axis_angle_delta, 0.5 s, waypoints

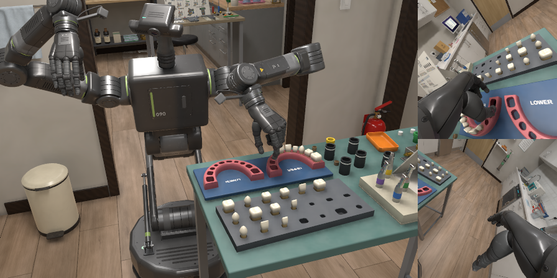R 379 -256 286, 0 0 -100, 100 0 0, 96, tips 15 -12 123, 21 106 124, 4 106 125, -13 107 122, -28 104 102. L 530 247 88, 6 6 -100, -86 -50 -8, 21, tips 15 -22 124, 15 -72 126, 6 -43 73, -10 -41 64, -22 -40 58. Base. Camera 1396 -35 617, -87 12 -47, 15 99 -4

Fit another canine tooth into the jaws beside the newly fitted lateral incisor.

right position: 0.0 -0.1 0.0; rotation: 0.78 0.61 0.13 0.1; thumb: 0.0 0.0 0.0
left position: 13.2 -9.0 -1.5; rotation: -0.12 0.18 -0.98 21.2; gripper: 2.1; thumb: 0.0 0.0 0.0; index: 0.0 0.0 0.0; middle: 0.0 0.0 0.1; ring: 0.0 0.1 0.2; little: 0.1 0.1 0.2
base: 0.0 0.0 0.0
